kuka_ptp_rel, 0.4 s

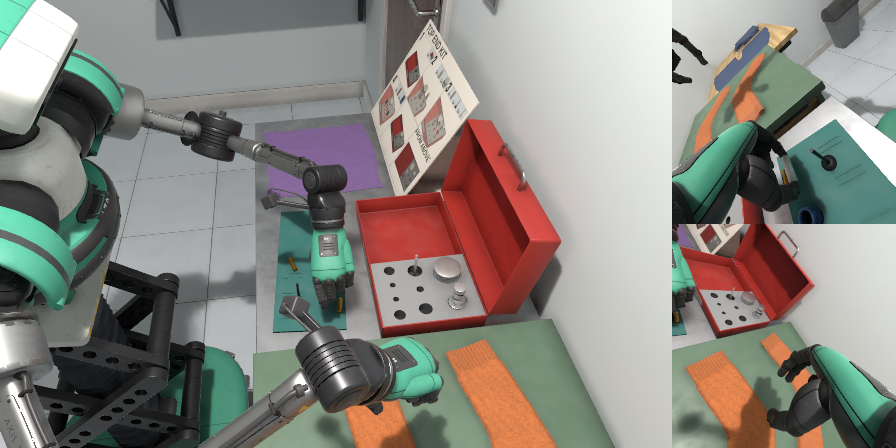R joints 45 58 -15 99 74 -82 -11, 543 -339 191, 0 0 -100, 87 49 0, 45, tips 15 17 125, 24 77 126, 7 77 126, -10 41 66, -22 39 60. L joints 59 20 -57 88 76 -74 -41, 472 -54 49, 1 0 -100, 7 100 0, 21, tips 15 -21 124, 15 -71 125, 7 -43 69, -9 -40 61, -21 -39 55. Torso joints 235. Base. Camera 448 -660 836, 6 71 -70, 99 -12 -3

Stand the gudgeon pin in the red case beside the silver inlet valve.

R: PTP_REL {A1 0.02, A2 -0.03, A3 -0.01, A4 -0.13, A5 0.02, A6 0.01, A7 -0.09}
R: GRIP(45.3)
L: PTP_REL {A1 -0.62, A2 8.93, A3 5.62, A4 2.73, A5 6.88, A6 -5.19, A7 -6.96}
L: GRIP(6.1)
L: SET_middle({middle_x 0.1, middle_y -0.1, middle_z -3.6})
L: SET_ring({ring_x -0.9, ring_y -0.8, ring_z -2.0})
L: SET_little({little_x -0.6, little_y -0.8, little_z -2.5})
